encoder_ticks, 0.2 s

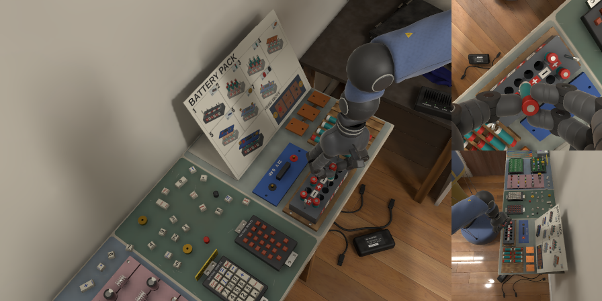R joints 98 32 -107 117 -71 -1 98, 653 -74 143, 2 8 -100, 25 97 8, 5, tips 0 -15 158, 15 13 160, -15 11 160. Torso joints 769. Base. Camera 227 318 1092, 53 -15 -83, -40 -91 -9
3159,2415,829,3383,1240,2034,3167,5,0,-15,158,15,13,160,-15,11,160,769,0,0,2048

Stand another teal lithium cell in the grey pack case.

3139,2407,830,3384,1247,2008,3241,0,0,-10,155,15,8,158,-15,7,158,769,0,0,2048
